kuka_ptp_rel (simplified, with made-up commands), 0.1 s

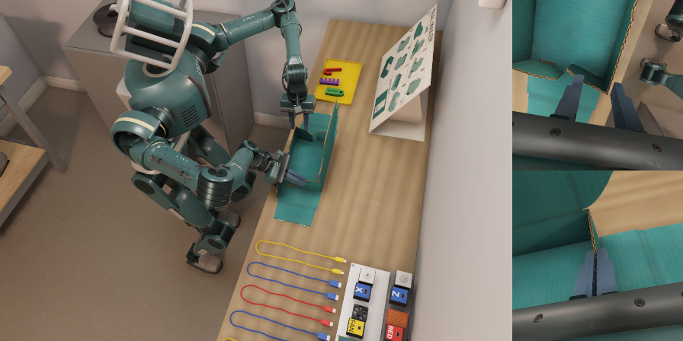R joints 101 22 -128 122 -160 78 123, 494 -77 44, 85 4 -52, 5 -100 0, 2. L joints 97 43 -97 113 -88 77 -15, 430 122 83, 8 -14 -99, -99 -8 -7, 36. Torso joints 356. Base. Camera 703 -816 1198, -26 52 -81, 94 33 -9

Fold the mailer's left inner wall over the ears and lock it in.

R: PTP_REL {A1 -0.05, A2 0.00, A3 -0.03, A4 -0.02, A5 -0.06, A6 0.00, A7 0.03}
R: GRIP(0.0)
L: PTP_REL {A1 0.04, A2 0.12, A3 0.06, A4 0.04, A5 0.07, A6 0.09, A7 -0.08}
